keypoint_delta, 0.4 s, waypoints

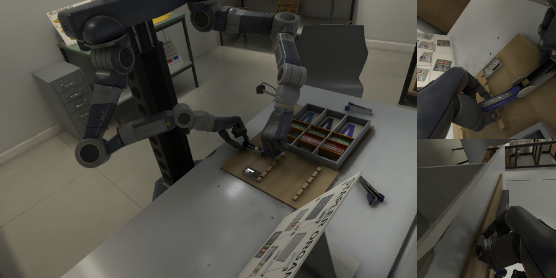R 23 625 753, 56 70 -44, 66 -5 75, 9, tips 14 30 124, 15 64 125, 6 44 64, -10 43 56, -22 41 51. L 117 602 663, 11 99 -11, 70 0 72, 10, tips 16 -29 124, 15 -61 125, 7 -45 63, -10 -43 56, -22 -42 51. Base. Camera 1397, -10 61 79, 99 16 0

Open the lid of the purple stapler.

R501500501503500505492501491t502509498i501492498r500500500l501499501 L501508500495499491508499505t500491498i501508498m500500500r500500500l501501500 B500500500
